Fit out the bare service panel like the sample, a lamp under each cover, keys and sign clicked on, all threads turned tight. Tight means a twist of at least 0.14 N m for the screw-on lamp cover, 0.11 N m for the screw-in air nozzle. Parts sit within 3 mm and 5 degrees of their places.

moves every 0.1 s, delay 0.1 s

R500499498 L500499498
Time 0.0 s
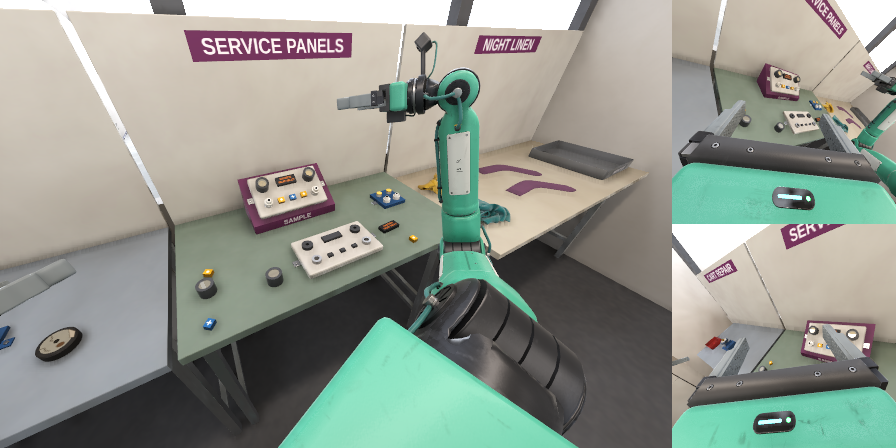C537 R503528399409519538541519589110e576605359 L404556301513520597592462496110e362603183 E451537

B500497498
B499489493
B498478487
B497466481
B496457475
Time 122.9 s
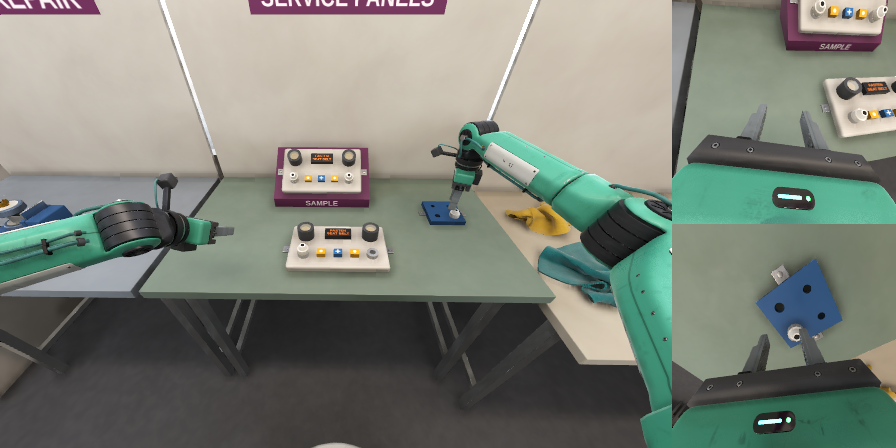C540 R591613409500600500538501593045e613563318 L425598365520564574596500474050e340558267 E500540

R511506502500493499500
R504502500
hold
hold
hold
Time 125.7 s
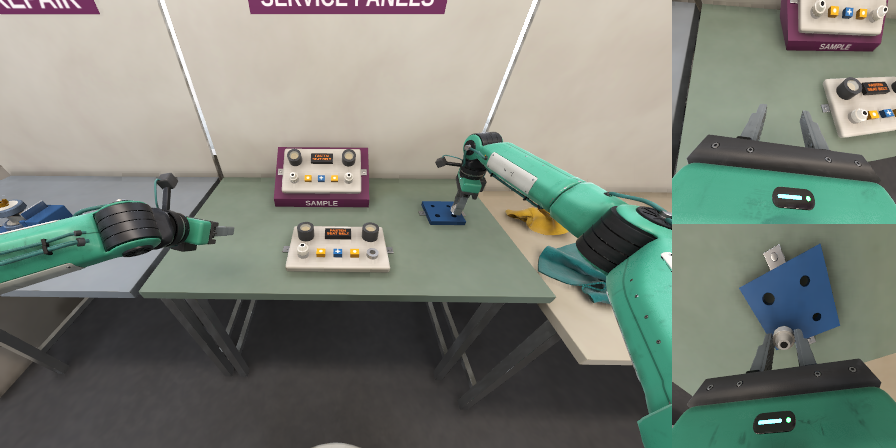C540 R593617409500600500522500598030e614564317 L425598365520564574596500474050e340558267 E500540

R466481477500482500500
R460486474500481500500
R457490473500481500500
R456493472499480500500
R457495472499480500500
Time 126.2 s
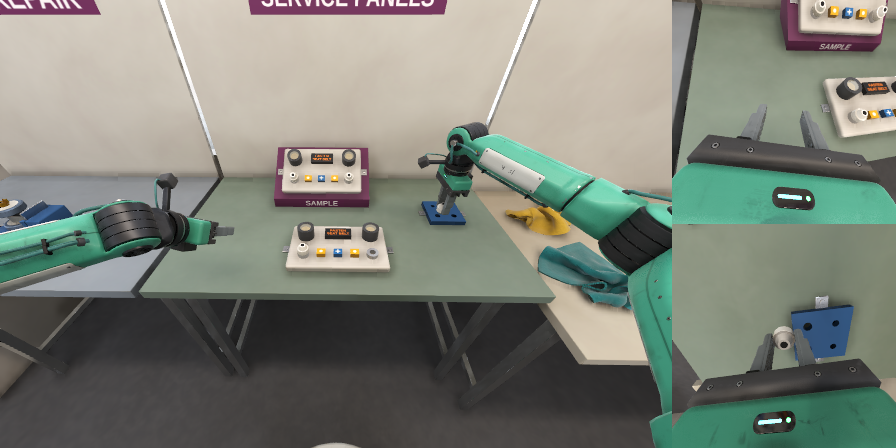C540 R575610397501600501491499600030e618563314 L425598366520564574596500474050e340558267 E500540

R456496472499480501500
R457498472499481501500
R457499472500480500500
R457500472500480500500
R457500472500481500500
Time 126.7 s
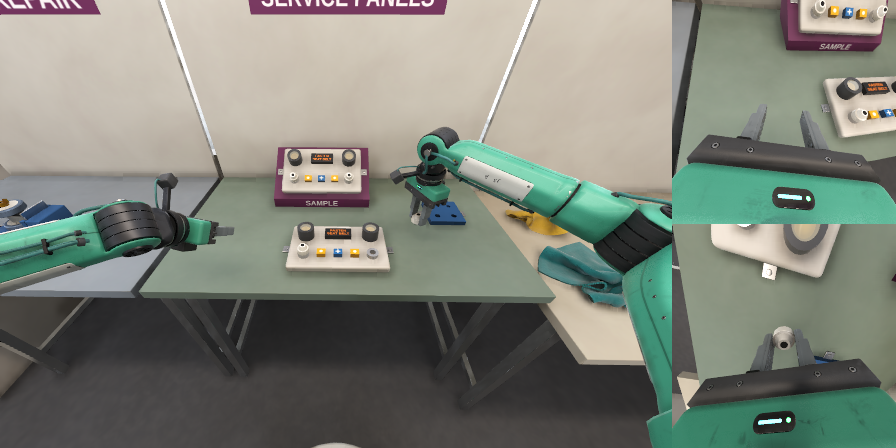C540 R552609383500600501455499590030e617563315 L425598366520564574596500474050e340558267 E500540

R457502472500481500500
R457504472499480500500
R458506473499481500500
R461507475500482500500
R470507480500485500500
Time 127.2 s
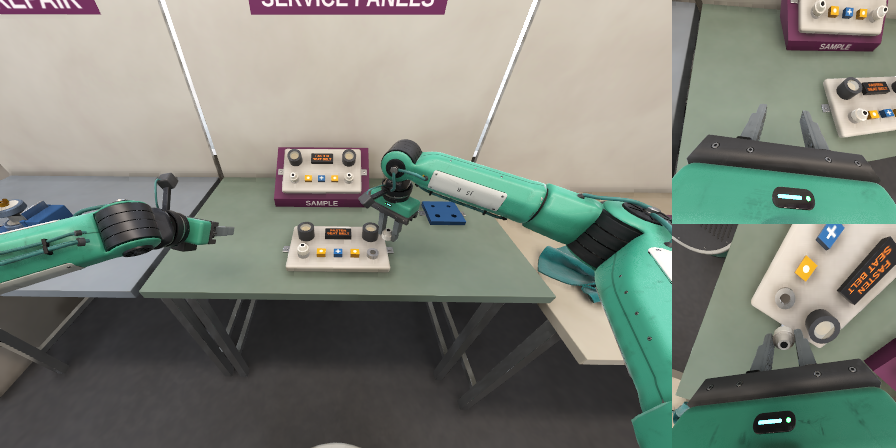C540 R529611368501600500427500569030e610565320 L425598366520564574596500474050e340558267 E500540

R479507485500489501500
R490504492500495501500
hold
hold
hold
hold
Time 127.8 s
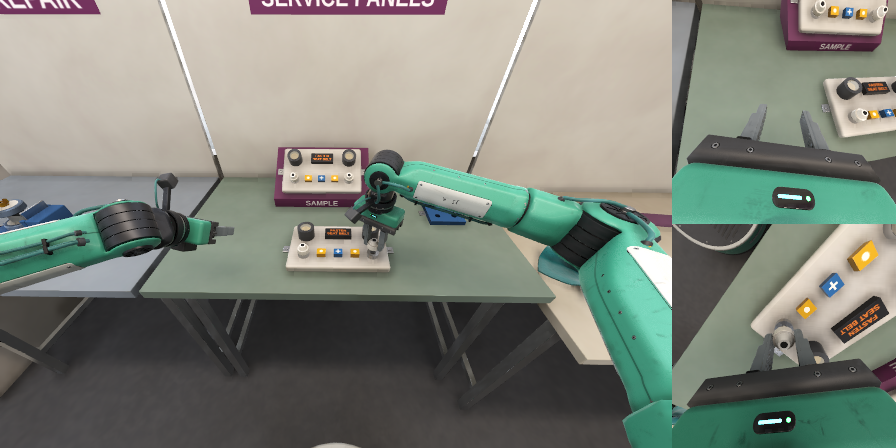C540 R522614363500600500419500558030e605567322 L425598366520564574596500474050e340558267 E500540

hold
R501500500
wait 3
R501504499
R502509499500501501500
R502509499500508501500
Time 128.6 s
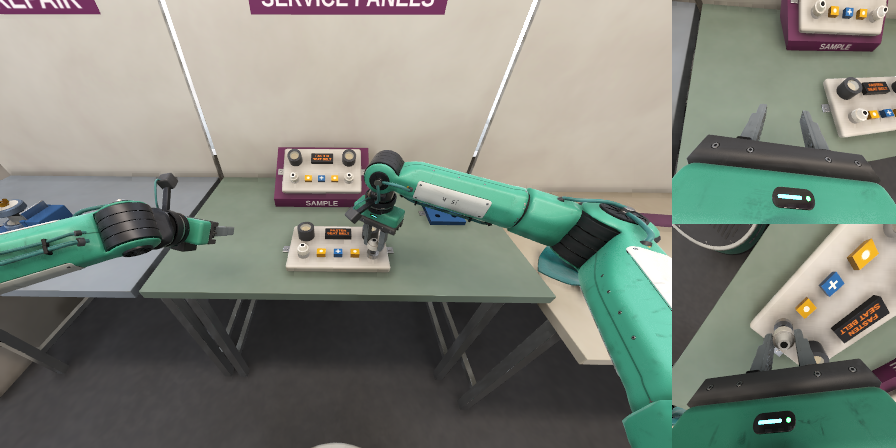C540 R522615364500600501419500558030e605567322 L425598366520564574596500474050e340558267 E500540

R501505499501516500500
R500504499501519500500
R500504499500519500500
R501503499500519500500
R501502499500518500500
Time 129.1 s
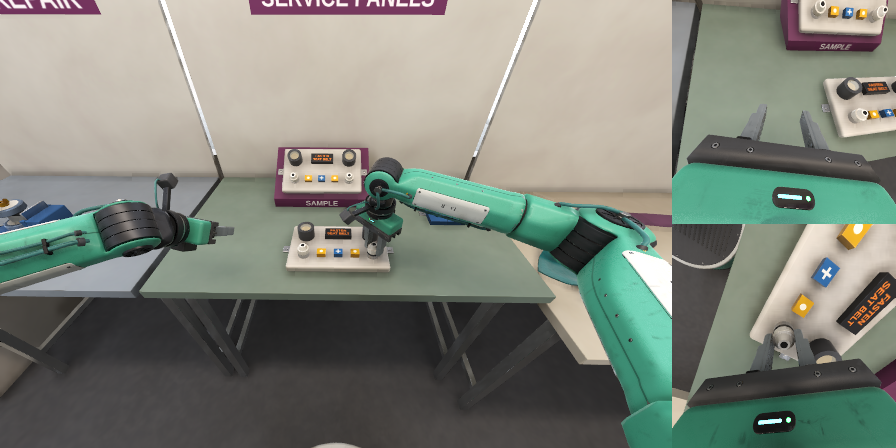C540 R522618364500600501437499577030e605569322 L425598366520564574596500474050e340558267 E500540

R501502499500512500500
hold
hold
R501499499
hold
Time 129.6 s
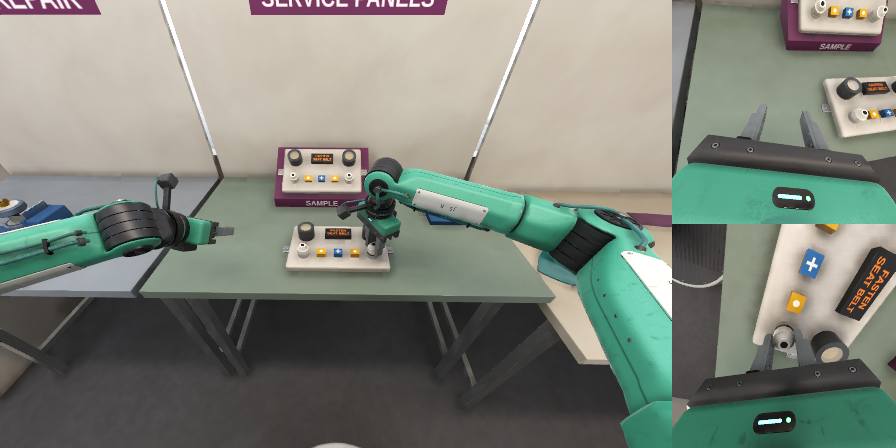C540 R522618364500600501451499587030e605570322 L425598366520564574596500474050e340558267 E500540

hold
hold
R501501499500523501500
R500502499500546501500
R500502499500555501500
R500502499501556501500
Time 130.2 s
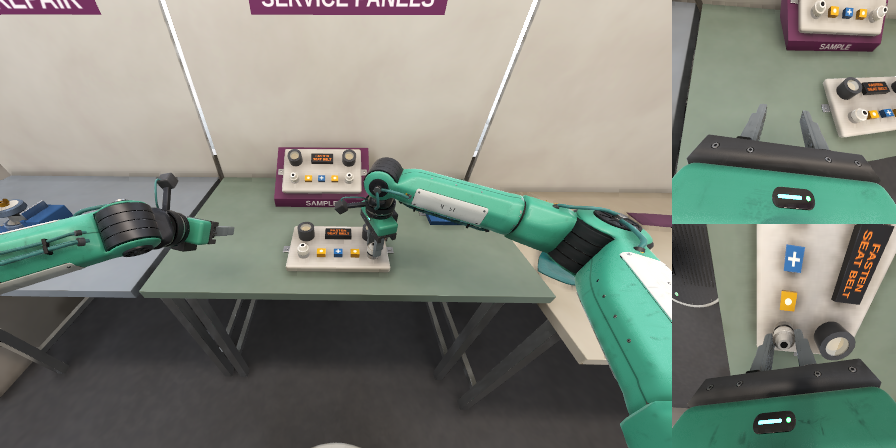C540 R522618364501600501481500598030e605571322 L425598366520564574596500474050e340558267 E500540

R500502499501556501500
R500501500501556502500
R500501500502556502500
R501501500502556501500
R501501500501556501500
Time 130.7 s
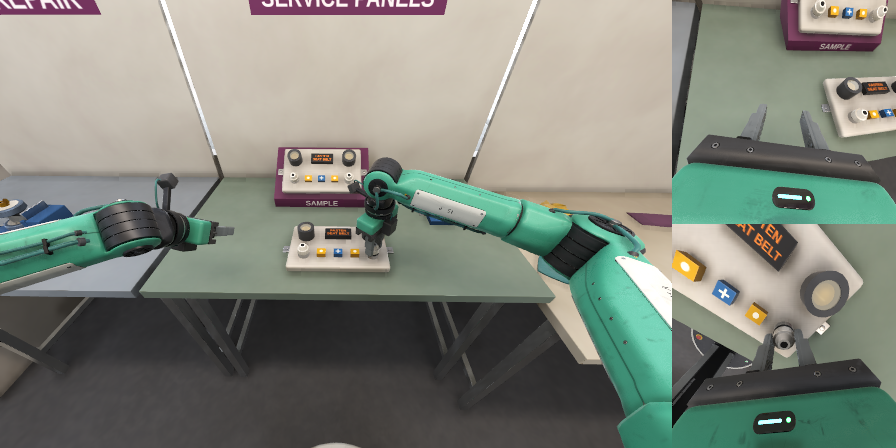C540 R522618363500600500574499567030e604573322 L425598366520564574596500474050e340558267 E500540

R501501500501556501500
R501500500501557501500
R501500500501556501500
R501500500502556502500
R501500500502556502500e500504499
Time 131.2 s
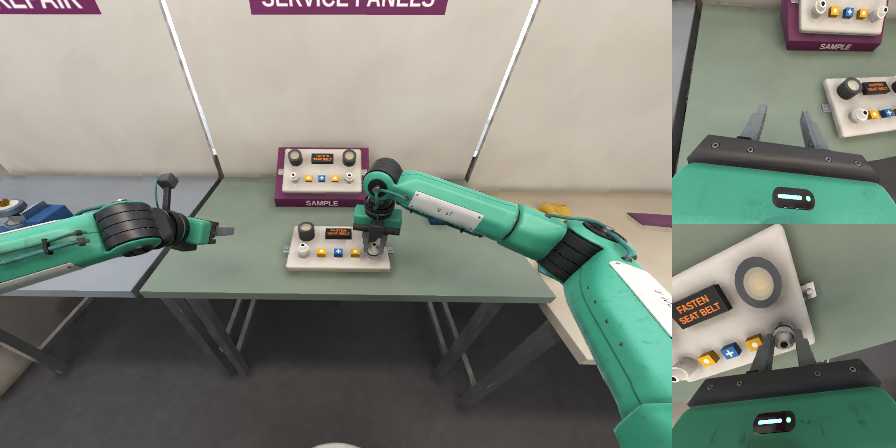C540 R522618363501600500596499471030e604577322 L425598366520564574596500474050e341558267 E500540

R502500500501556502500
R502499500501556501500
R502499500502556501500
R502499500502553501512
R502499499502534501500
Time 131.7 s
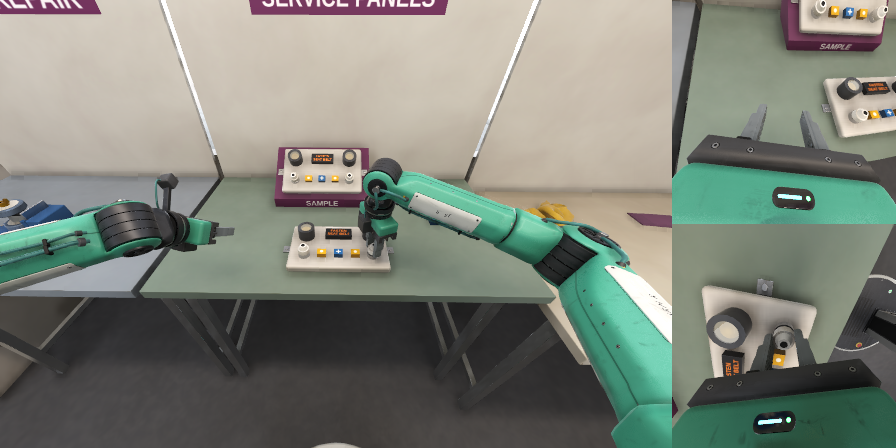C540 R522619363501600499525499403030e603580321 L425598366520564574596500474050e341558267 E500540

R502499499
R501499499501502500500
hold
hold
hold
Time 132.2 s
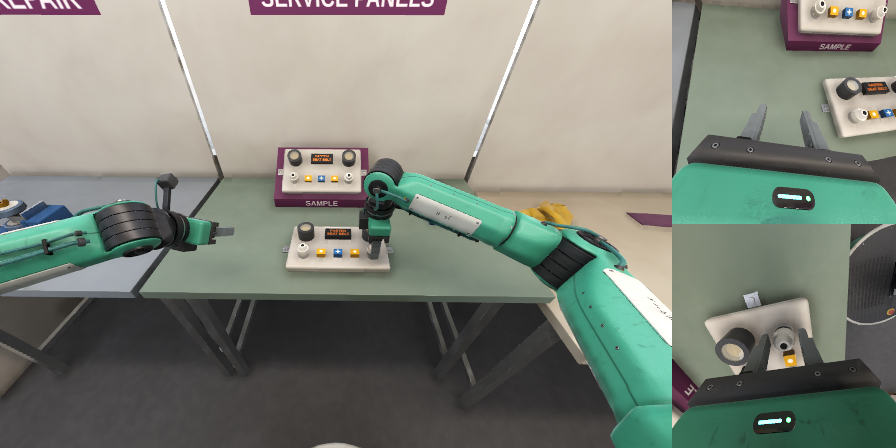C540 R522619363500600501495501400042e603581321 L425598366520564574596500474050e340558267 E500540

hold
R501499499500477500500
R501499499500454500500
R501499499500445499500
R500499499500445499500
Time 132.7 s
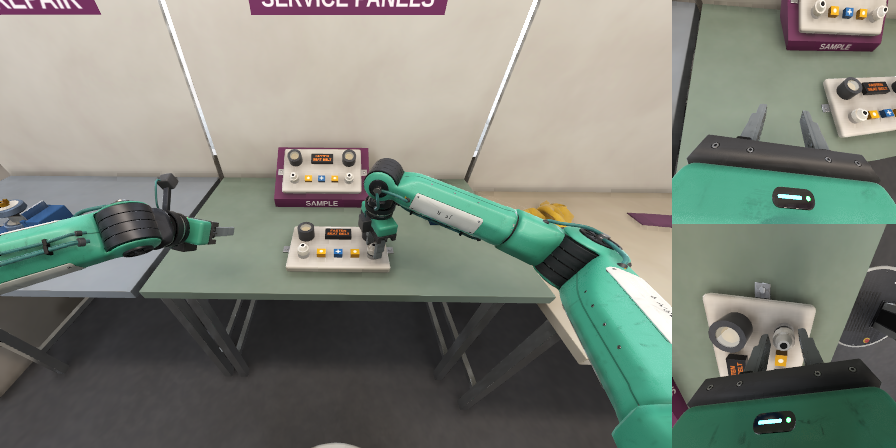C540 R522619363500600501537501407042e604580321 L425598366520564574596500474050e340558267 E500540

R500499499500444499500
R501499499500444499500
R501499499500443499500
R501499499499445499500
R501499499499445499500
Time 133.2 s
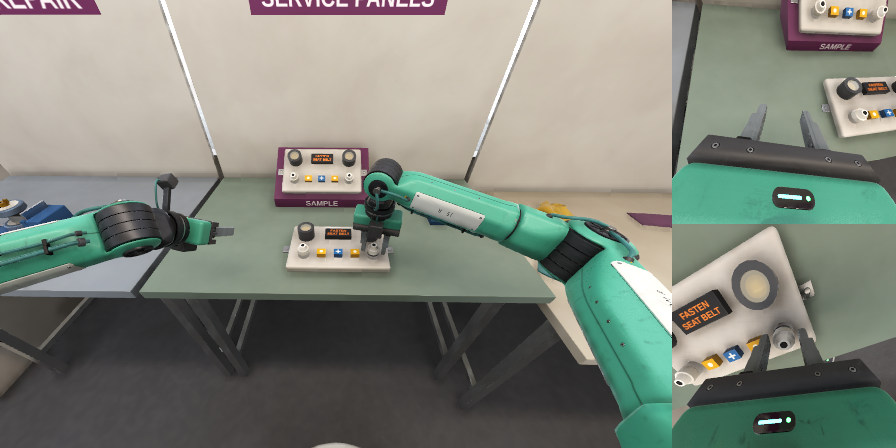C540 R522619363500600501599500485042e604576322 L425598366520564574596500474050e340558267 E500540

R501499500500444500500
R501500499500444500500
R501499499500444499500
R501499499500443499500
R501499499500444499500
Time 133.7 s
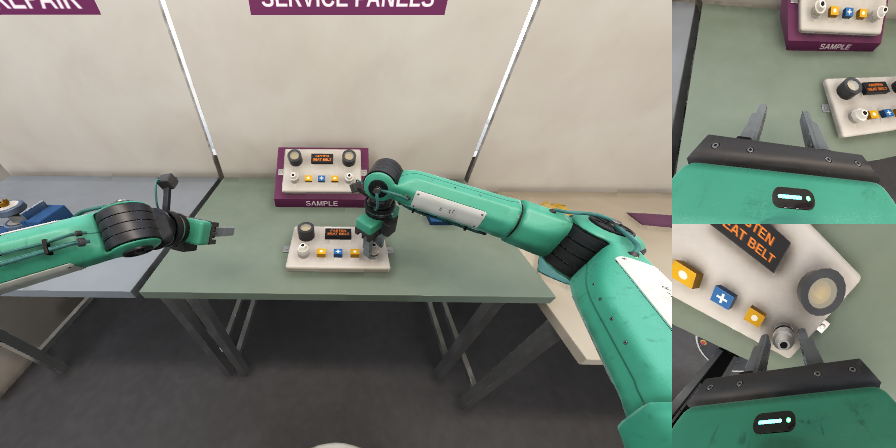C540 R522618363500600501564499577042e605573322 L425598366520564574596500474050e340558267 E500540

R501499499500444499500
R501499499500444499500
R501499499499444500500
R501499499499444499500
R501499499500444499500
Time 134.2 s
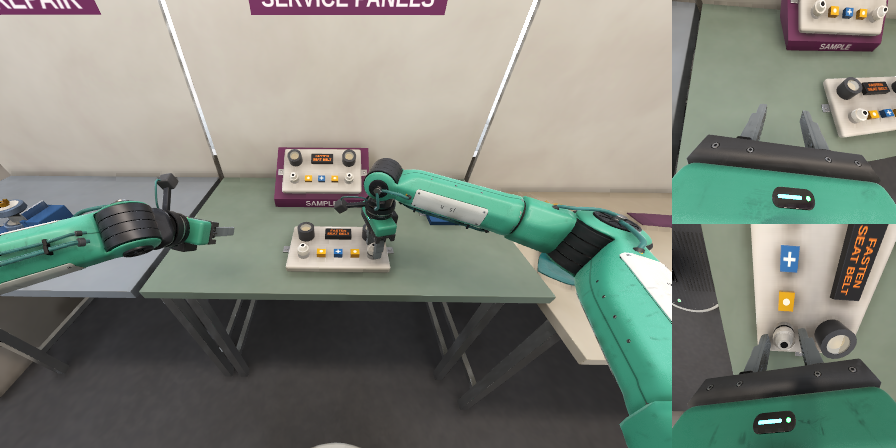C540 R522618363500600501466499594042e605571322 L425598366520564574596500474050e340558267 E500540

R500499499500445499500
R501499499500444499500
R501499499499444499500
R501500499499443499500
R500499499500444499500
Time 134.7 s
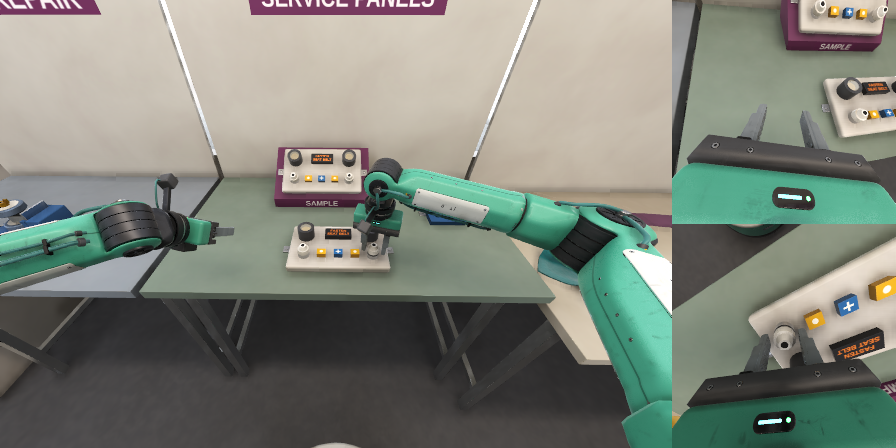C540 R522618363501600501402500519042e605569322 L425598366520564574596500474050e340558267 E500540

R501499499500445500500
R501499499500447500500
R501499499500467499500
R501499499500488499500
hold
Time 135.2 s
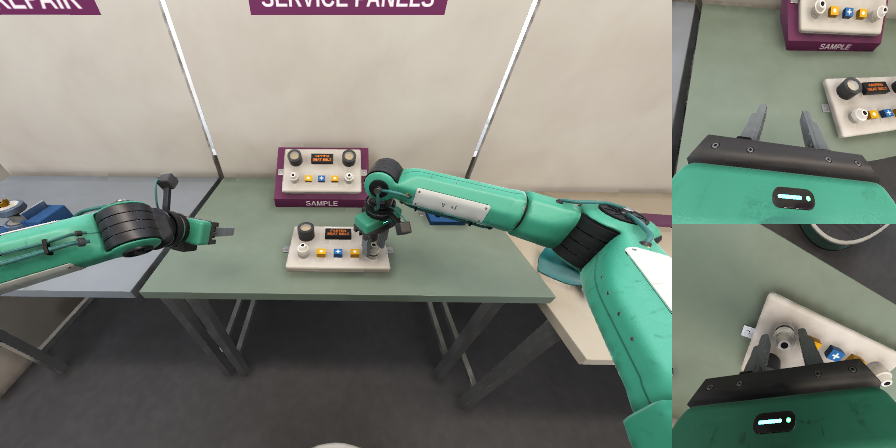C540 R522618363500600501418501442042e606567322 L425598366520564574596500474050e340558267 E500540

R501500499500500500479
hold
R501499499
hold
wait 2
R501499499500523501500
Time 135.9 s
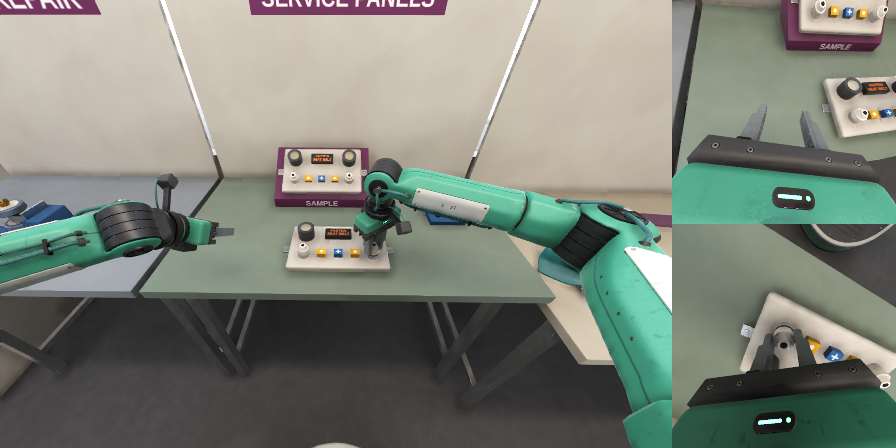C540 R522619363500600501419501442030e606567322 L425598366520564574596500474050e340558267 E500540

R501499499500546501500
R501499499500555501500
R501499499501556501500
R501499499501556502500
R501499499501556502500
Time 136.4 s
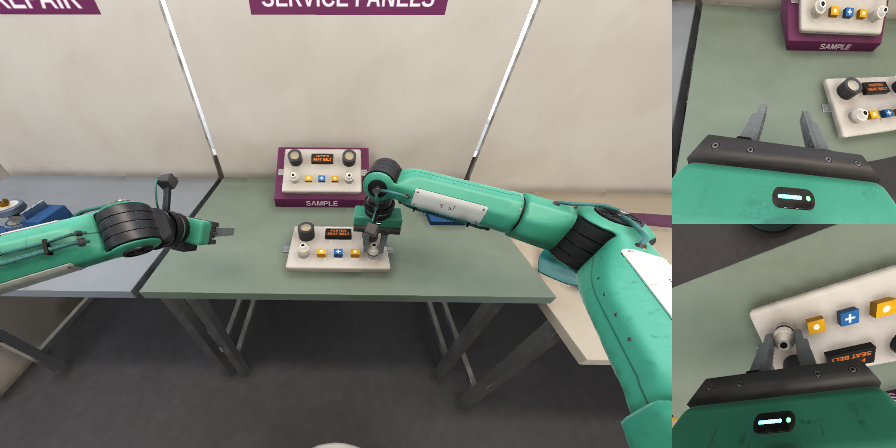C540 R522619363501600500403501523030e605569322 L425598366520564574596500474050e340558267 E500540

R501499499501556502500
R501499499501557502500
R501499499502556502500e502501499
R501499499502556502500
R501499499502556502500
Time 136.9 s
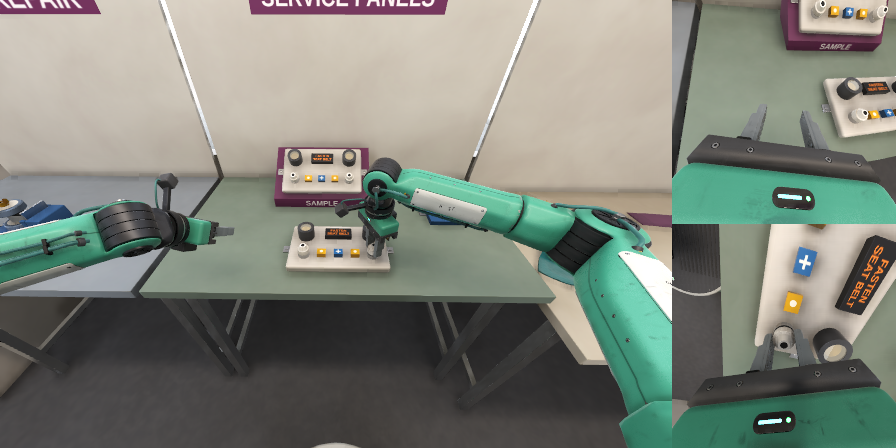C540 R522618363501600500469501595030e605570322 L425598365520564574596500474050e340558267 E500540

R501499499502556501500
R501499499502556501500
R501499499502556501500
R501499499502556501500
R501499499502556500500
